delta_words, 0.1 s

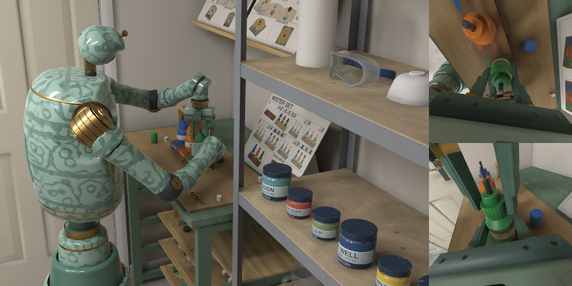R -56 782 2050, -23 34 91, 97 0 25, 50. L -57 732 2050, -1 100 -1, 98 0 -20, 49. Base. Camera 873, 0 35 94, 100 0 0

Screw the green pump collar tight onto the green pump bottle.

R right 0 tipaway 0 close 9 L near 1 ccw 11 B500500500
